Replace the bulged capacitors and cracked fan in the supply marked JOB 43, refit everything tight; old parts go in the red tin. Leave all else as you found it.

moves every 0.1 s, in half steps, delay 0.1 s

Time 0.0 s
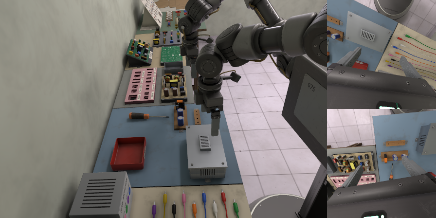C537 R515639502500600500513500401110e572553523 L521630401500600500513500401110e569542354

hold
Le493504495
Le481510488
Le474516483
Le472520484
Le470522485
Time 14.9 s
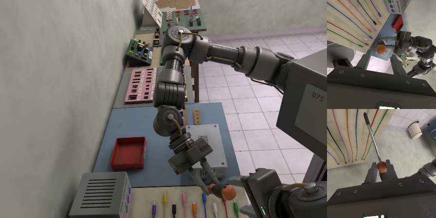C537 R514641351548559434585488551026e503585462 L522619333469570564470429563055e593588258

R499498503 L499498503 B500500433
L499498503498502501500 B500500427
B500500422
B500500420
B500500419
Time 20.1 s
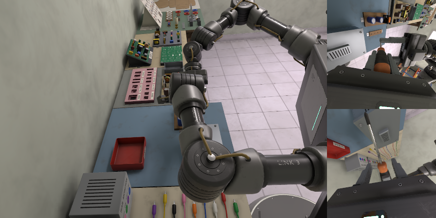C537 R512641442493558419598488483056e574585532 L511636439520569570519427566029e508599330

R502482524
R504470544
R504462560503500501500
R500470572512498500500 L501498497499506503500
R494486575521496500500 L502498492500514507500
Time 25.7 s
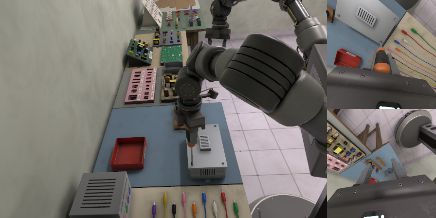C537 R547637529487594469592500462056e620569548 L506641395500600501530501405029e530550338

hold
hold
L500508500499454498500
L502506499499406498500
L503504501500382500500
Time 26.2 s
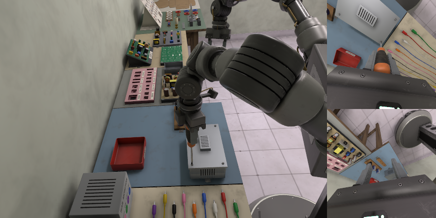C537 R547637529487594469592500462056e620569548 L506641395500600500549501413029e529552338

L503504501500382500500e488514495
L503504501500382500500
L501504502500382500500
L499504503499384498500
L499502503499382498500e489514502
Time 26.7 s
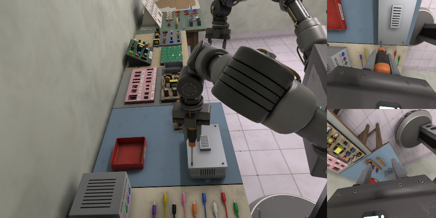C537 R547637529487594469592500462056e620569548 L506642395499600500600501500029e526556337

L501502502500384500500
L501502502500382500500
L498502501500380500500e495506503
L497502502500384500500e504496507
L497502502500382500500
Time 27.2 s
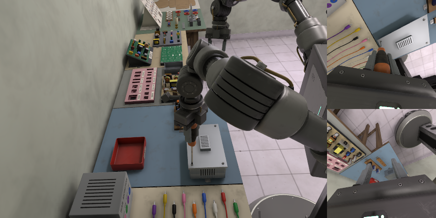C537 R547637529487594469592500462056e620569548 L506642396500600500550500587029e525558338

L496502500500382500500e496506505
L495502499500382500500e502496503
L496502498500384500500
L496502498500382500500e499500503
L496502498499382498500e502496503
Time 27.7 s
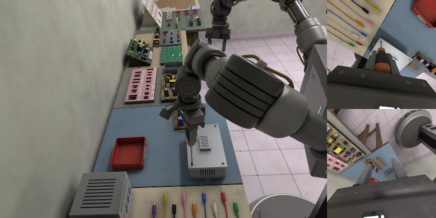C537 R547637529487594469592500462056e620569548 L505642396500600500449500586029e524558338

L496502498499384498500
L498502497498384501500e500500500
L500502496500384500500e504496500
L500502496500382500500
L500502496500384500500e496504498
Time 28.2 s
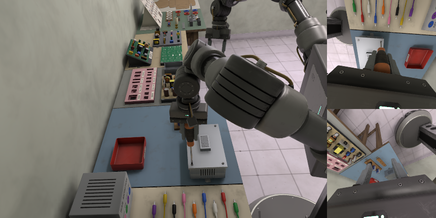C537 R547637529487594469592500462056e620569548 L504642396500600500400500498029e524558337

L500502496499384498500e501498497
L500502496499384498500
L502502496500390500500e494510497
L502502496500432500500
L501502497500472500500
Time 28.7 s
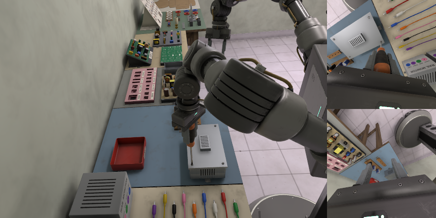C537 R547637530487594469592500462056e620569548 L505641395500600501448500415029e523559336

hold
hold
L500496500
L501492502497510499500
L501490502498548501500
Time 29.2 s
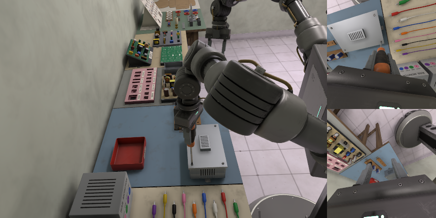C537 R547637529487594469592500462056e620569548 L505641395501600500450500413029e524559336

L499494503500592500500e513482506
L499498503500614500500
L499498503500618500500
L499498503500620500500e514482508
L502500503500620500500
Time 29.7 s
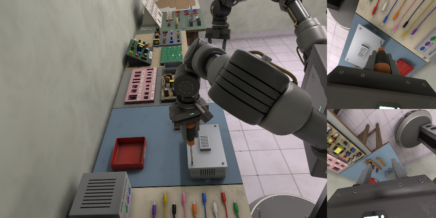C537 R547637529487594469592500462056e620569548 L504640396501600500401501490029e527555338

L504500502500620500500
L504500502500620500500e516482507
L501500502500618500500
L501498502501620502500
L503498501500618500500e517480506
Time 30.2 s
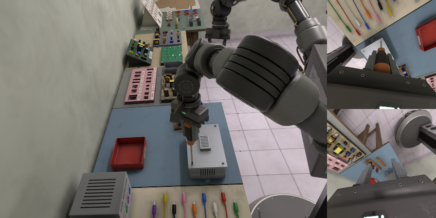C537 R547637529487594469592500462056e620569548 L505640396500600499445500583029e530551341

L504500500500618500500e511488503
L504500500500620500500
L503500498500620500500
L501498497500618500500e497502495
L502498496500618500500
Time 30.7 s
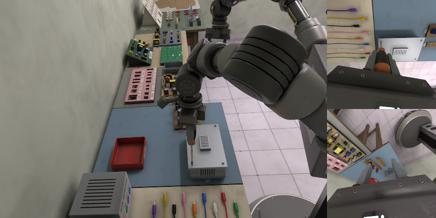C537 R547637529487594469592500462056e620569548 L506640396499600500547501588029e532549341

L502500496500620500500e499502494
L502500496500620500500e500502496
L501500497500620500500
L499500498500618500500e497504495
L499498498500618500500
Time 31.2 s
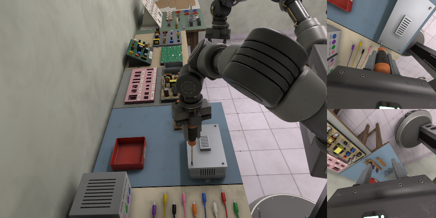C537 R547637529487594469592500462056e620569548 L506641395499600500600501501029e532549340

L498500497500612500500e498500497
L499506498500572500500
L500510500500520500500e485516495
L500508500500456500500e483520494
L501504502500408500500e483520494
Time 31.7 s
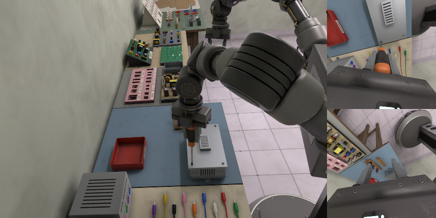C537 R547637529487594469592500462056e620569548 L506641395499600500592501461029e530551339

L501504502500384500500
L501504502500380500500
L498504501502378499500e486516496
L498504501502380499500
L498504501500378500500e491512501
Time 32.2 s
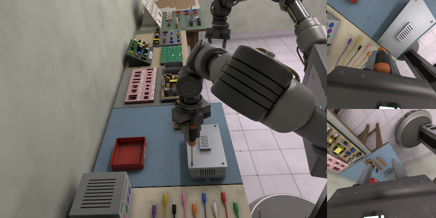C537 R547637529487594469592500462056e620569548 L506641396500600500580500561029e526555338

L498504501500378500500e493510504
L498504501500380500500
L498504501500378500500
L497504499499378498500e488516500
L497504499501378497500e499502503
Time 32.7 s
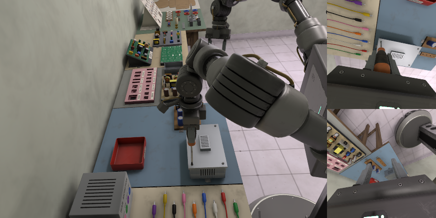C537 R547637529487594469592500462056e620569548 L505641396500600500484500599029e524558338

L497504499500380500500e501498502
L499504498500378500500
L498504497499378498500e500500500
L498504497501378497500
L498504497500380500500e496506498
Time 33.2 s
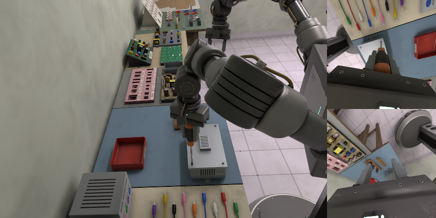C537 R547637529487594469592500462056e620569548 L505641396500600500409500542029e524558338

L501504497500378500500e502498499
L500504496500378500500
L500504496499380498500e494508494
L500504496501378497500e501498497
L502504496502388499500
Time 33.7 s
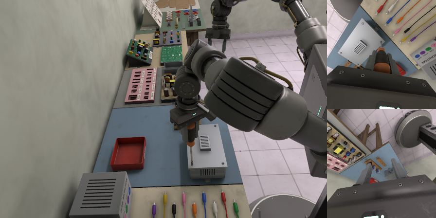C537 R547637529487594469592500462056e620569548 L505641395500600500427500432029e524558337

L503504498500426500500
hold
hold
hold
L500498500e505494501
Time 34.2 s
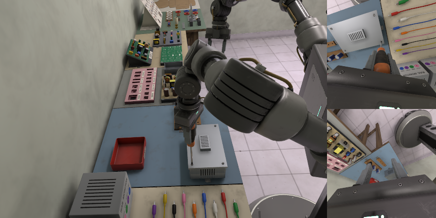C537 R547637529487594469592500462056e620569548 L505641395500600500452500412029e524559336

L500492500500506500500
L500490500500546500500
L501494502500590500500
L499498503500614500500e514480508
L499498503500620500500
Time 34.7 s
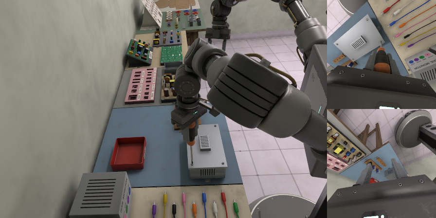C537 R547637529487594469592500462056e620569548 L505640395500600500414500449029e526556338

L501498502500620500500
L501500502500620500500e515482510
L501500502500618500500
L501500502500618500500
L503500501501620502500e517482509
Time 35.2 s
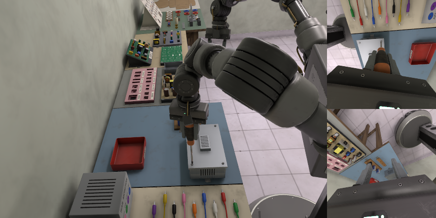C537 R547637529487594469592500462056e620569548 L505640396501600500415501552029e530551340

L503500501501618502500
L504498500500620500500e509492504
L504498500500618500500
L503500501500620500500e499500498
L502500499500620500500e496502498
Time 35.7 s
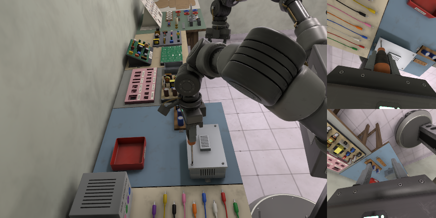C537 R547637529487594469592500462056e620569548 L506640396500600500506500600029e532549341

L502500499500620500500
L502500496500618500500e500502496
L502498496500618500500
L501500497500620500500
L501500497500620500500e497502495
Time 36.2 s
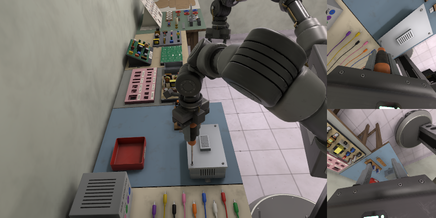C537 R547637529487594469592500462056e620569548 L506640396500600500591500543029e533548341

L501500497500620500500
L498500497500620500500e496504493
L498500497500612500500
L499504498500572500500
L502508499500522500500
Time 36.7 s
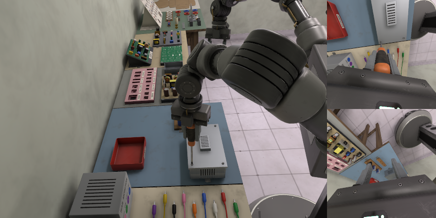C537 R547637529487594469592500462056e620569548 L506641395500600500587500451029e532549340

L501508502500456500500
L501504502500408500500
L501504502502386499500
L501504502502378499500
L499504503502380499500
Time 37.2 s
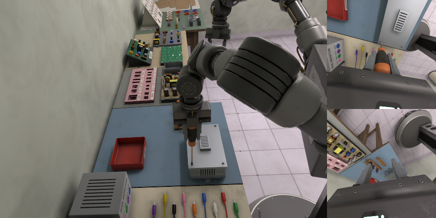C537 R547637529487594469592500462056e620569548 L506641396499600500598501522029e529553339

L499504503500380500500
L498504501500378500500e486516499
L498504501502380499500
L497504499502378499500e493508500
L498504501499378498500
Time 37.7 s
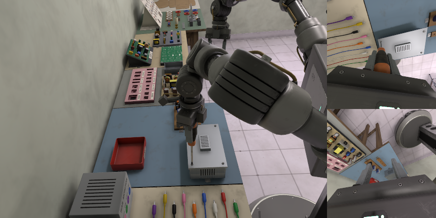C537 R547637529487594469592500462056e620569548 L506641396499600500527500596029e526556338

L498504501499378498500
L497504499499380498500e488516500
L497504499500378500500e499504498
L499504498500378500500e502500499
L499504498500380500500
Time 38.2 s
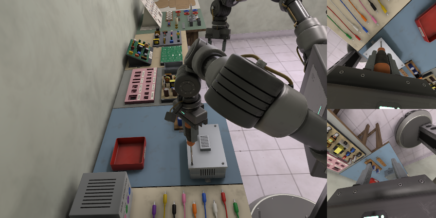C537 R547637529487594469592500462056e620569548 L505641396500600500428500569029e525558338

L498504497499380498500e499500498
L498504497501378497500e501498497
L500504496500378500500
L501504497500378500500e499500498
L500504496501380497500
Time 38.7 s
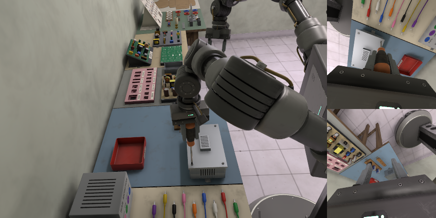C537 R547637529487594469592500462056e620569548 L505641396500600500402500479029e524558338

L501504497499380498500e495508496
L501504497499386498500
L501504497500426500500
L501504497500472500500
hold
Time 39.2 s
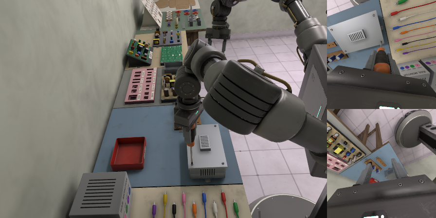C537 R547637529487594469592500462056e620569548 L505641395500600500452500412029e523560336

hold
L500498500
L500492500499508498500
L500490500500548500500e511484503
L501494502500590500500e515480505
L501496502500612500500
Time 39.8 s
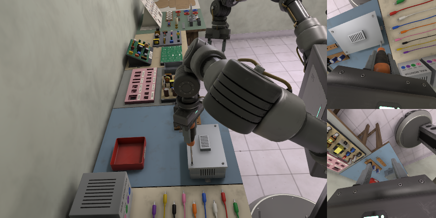C537 R547637529487594469592500462056e620569548 L505640395500600500433500425029e525558337

L499498503500618500500
L498500504500620500500e513482506
L501500502500618500500
L503500501500620500500
L503498501501620502500e516482507
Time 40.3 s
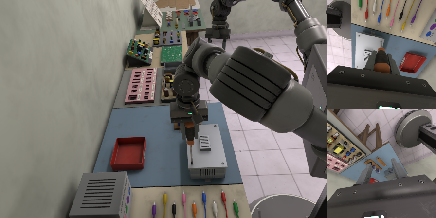C537 R547637529487594469592500462056e620569548 L505640396501600500403501523029e528554339

L501500502500618500500
L503500501500618500500
L503500501500618500500e517480509
L504498500500618500500
L504498500500620500500e507494500
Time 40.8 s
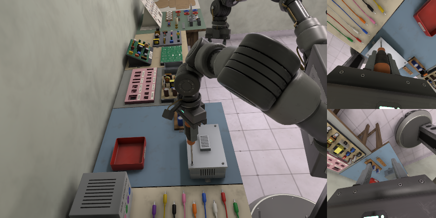C537 R547637529487594469592500462056e620569548 L505640396500600499473501596029e532549341

L503500498500620500500
L501500497500620500500e500500496
L501498497500620500500
L501500497500618500500
L502500496500618500500e496504493
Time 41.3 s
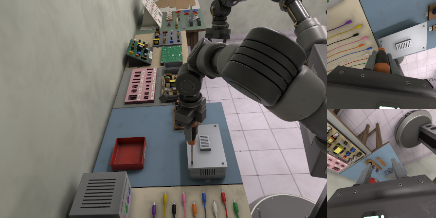C537 R547637529487594469592500462056e620569548 L506640396500600500572501569029e533548341

L501500497500620500500
L499500498502620499500
L498500497500620500500e498502497
L501500497500612500500
L501506497500572500500
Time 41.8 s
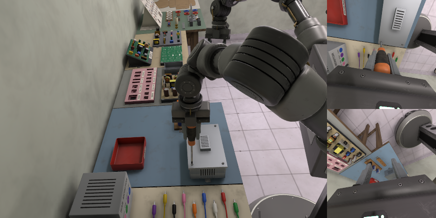C537 R547637529487594469592500462056e620569548 L506640395500600500595501469029e532549339

L500508500500520500500
L500508500500458500500
L501504502499410498500
L501504502502384499500
L501504502502378499500
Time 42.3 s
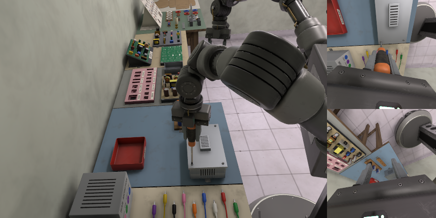C537 R547637529487594469592500462056e620569548 L506641396499600500599501489029e530551339

L501504502502378499500e487516498
L499504503500380500500
L499504503500380500500
L498504501502378499500
L497504499502378499500e489514497
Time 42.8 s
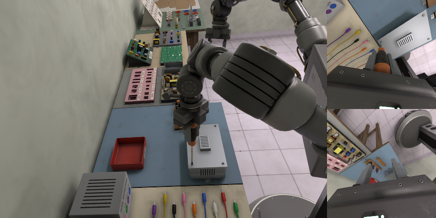C537 R547637530487594469592500462056e620569548 L506641396499600499557501582029e526555338

L497504499502378499500e494508501
L498504501500378500500
L498504501499378498500
L497504499499378498500e488514500
L496504498502380499500e500500500
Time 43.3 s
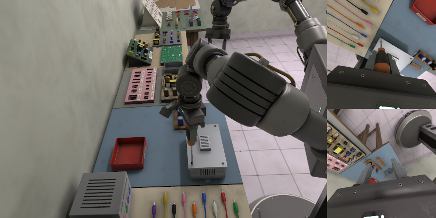C537 R547637530487594469592500462056e620569548 L505641396500600499454500589029e524558338

L498504497502378499500
L498504497500376500500e496506498
L499504498499378498500e503496501
L499504498499378498500
L501504497500378500500e498504497
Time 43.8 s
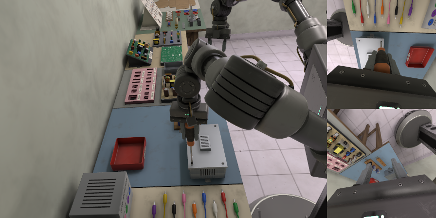C537 R547637529487594469592500462056e620569548 L505641396500600500400500501029e524558338

L500504496502378499500e501500495
L500504496502378499500
L501504497499386498500e493510495
L501504497499424498500
hold
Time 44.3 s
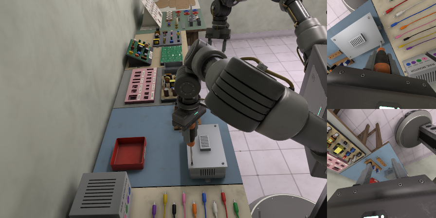C537 R547637529487594469592500462056e620569548 L505641395500600500447500415029e524559337

hold
L502504499500498500500
hold
hold
L500498500
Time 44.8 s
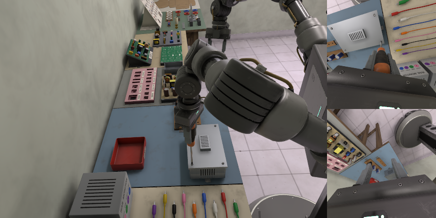C537 R547637529487594469592500462056e620569548 L505641395500600500452500412029e524559336

L500492500499508498500
L500490500499548498500
L501494502500590500500
L499498503500614500500e513482506
L499500503500618500500
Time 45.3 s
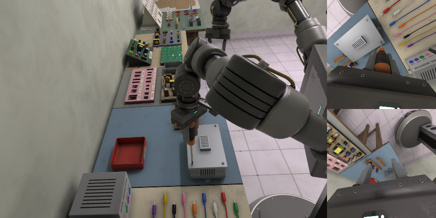C537 R547637529487594469592500462056e620569548 L505640395501600500414500450029e525557338

L499498503500618500500e516480507
L501500502500618500500
L501498502501618502500e516480507
L503500501500620500500
L503500501500620500500
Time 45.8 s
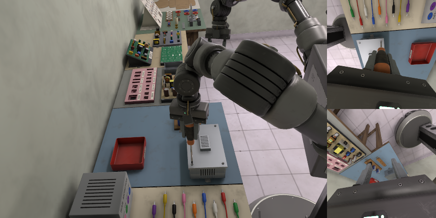C537 R547637529487594469592500462056e620569548 L505640396500600500415500552029e529552340

L503500501500618500500e517482509
L503498501500618500500
L503498501500620500500
L504500500500620500500e502498496
L502500499500618500500
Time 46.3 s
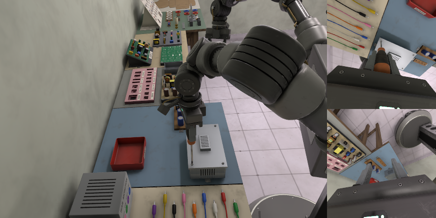C537 R547637530487594469592500462056e620569548 L506640396500600499506501600029e532549341

L501500497500618500500e498502492
L501498497500618500500
L502500496500620500500e498504492
L502500496500620500500
L501500497500620500500
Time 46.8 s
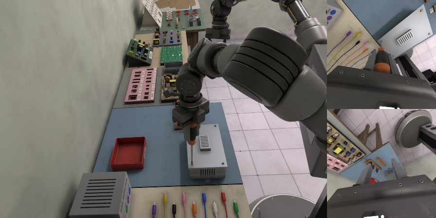C537 R547637529487594469592500462056e620569548 L506640396499600500591501542029e532549340

L499498498500618500500e497502495
L501500497500618500500
L498502497500612500500e496502498
L499506498500574500500e495506499
L500508500500522500500
